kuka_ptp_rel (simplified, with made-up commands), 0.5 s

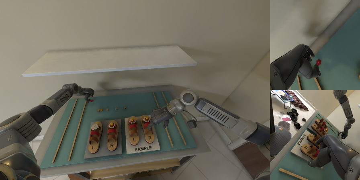R joints 51 71 -90 99 101 -71 -56, 400 -100 139, 0 0 -100, -17 99 0, 43, tips 15 7 125, 15 87 125, 7 43 74, -10 40 66, -22 39 59. L joints 44 69 -89 39 83 -39 -12, 675 391 34, 0 0 -100, -100 8 0, 18, tips 17 -24 107, 17 -71 108, 6 -44 74, -10 -40 66, -22 -39 60. Torso joints 602. Base. Camera 117 5 669, 73 4 -68, 5 -100 0

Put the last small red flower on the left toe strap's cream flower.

R: GRIP(42.7)
L: PTP_REL {A1 -1.06, A2 -1.35, A3 -0.39, A4 -2.31, A5 1.27, A6 1.70, A7 -1.90}
L: GRIP(18.6)
